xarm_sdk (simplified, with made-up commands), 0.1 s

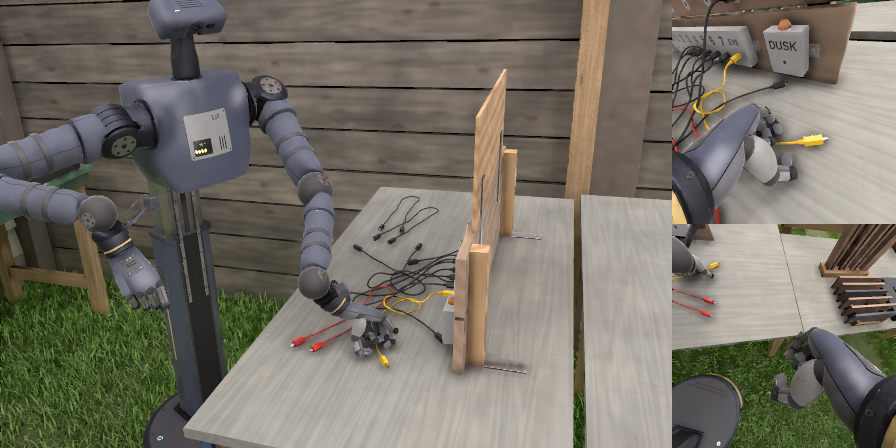R 386 -328 192, -26 33 -91, 95 -8 -31, 13, tips 18 27 106, 17 67 108, 6 43 74, -10 40 66, -21 39 60. L 660 45 0, 43 -11 -90, -25 -97 0, 18, tips 17 -24 106, 17 -71 107, 6 -44 74, -10 -41 65, -22 -39 60. Base. Camera 1512 -835 828, -69 62 -38, 68 73 -5
right.set_servo_cartesian([386.2, -328.2, 191.6, -161.4, -17.2, 79.5])
right.set_gripper_position(119)
right.move_thumb(17.7, 26.9, 106.2)
right.move_index(17.2, 67.4, 107.7)
right.move_middle(6.0, 43.3, 74.2)
right.move_ring(-10.1, 40.3, 65.7)
right.move_little(-21.5, 39.2, 59.7)
left.set_servo_cartesian([659.7, 45.1, 0.4, 179.9, -26.2, -14.3])
left.set_gripper_position(163)
left.move_thumb(16.7, -23.6, 106.3)
left.move_index(16.8, -70.5, 107.5)
left.move_middle(6.1, -43.5, 74.2)
left.move_ring(-9.7, -40.9, 65.3)
left.move_little(-21.5, -39.4, 59.6)
base.move(0.0, 0.0, 0.0)

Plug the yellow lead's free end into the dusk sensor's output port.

right.set_servo_cartesian([386.2, -328.1, 191.7, -161.4, -17.2, 79.5])
right.set_gripper_position(117)
right.move_thumb(17.6, 27.1, 106.2)
right.move_index(17.4, 67.4, 107.9)
right.move_middle(5.7, 43.7, 74.4)
right.move_ring(-10.2, 40.6, 65.9)
right.move_little(-21.2, 39.3, 59.7)
left.set_servo_cartesian([661.7, 44.4, 2.3, 179.9, -26.2, -15.3])
left.set_gripper_position(152)
left.move_thumb(16.7, -25.6, 106.3)
left.move_index(16.6, -70.4, 107.6)
left.move_middle(6.3, -43.7, 74.3)
left.move_ring(-9.7, -40.0, 65.5)
left.move_little(-21.0, -38.6, 59.4)
